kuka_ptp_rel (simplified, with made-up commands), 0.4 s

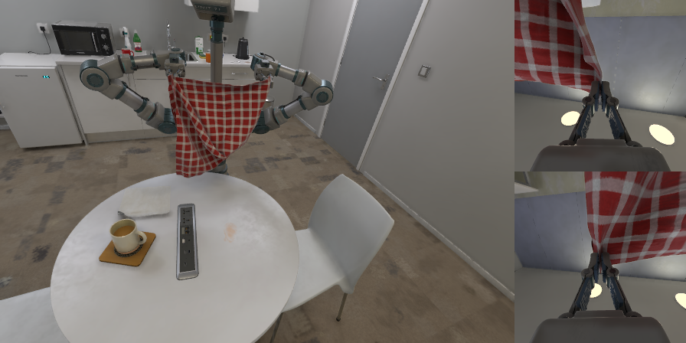R joints 165 47 -67 136 -93 106 -94, 305 -164 1295, 99 -1 -12, 1 100 0, 4. L joints 157 50 -58 136 85 -110 80, 309 187 1299, 99 0 -12, 0 100 1, 3. Torso joints 203. Base. Camera 1241 -56 1562, -79 20 -57, 18 98 10

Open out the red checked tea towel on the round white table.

R: PTP_REL {A1 3.85, A2 -3.75, A3 7.90, A4 -5.51, A5 -4.38, A6 5.94, A7 -5.59}
R: GRIP(0.0)
L: PTP_REL {A1 8.22, A2 -2.91, A3 3.43, A4 -5.67, A5 -3.02, A6 -2.56, A7 -4.52}
L: GRIP(5.2)
